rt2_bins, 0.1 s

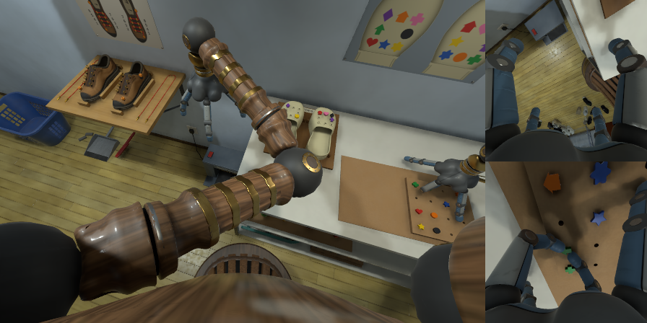R 466 -769 18, 0 0 -100, -39 92 0, 14, tips 0 -17 164, 142 0 161, 0 17 164, -143 0 160. L 633 127 258, 0 0 -100, 0 -100 0, 195, tips 0 110 179, 110 0 179, 0 -110 179, -110 0 179. Base. Camera 101 -3 856, 48 2 -87, 4 -100 0

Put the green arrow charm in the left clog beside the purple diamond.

0 128 128 129 128 128 128 241 128 128 128 127 128 129 128 128 128 129 128 129 128 128 128 128 128 128 0 128 128 128 128 128 128 128 128 128 128 128 128 128 128 128
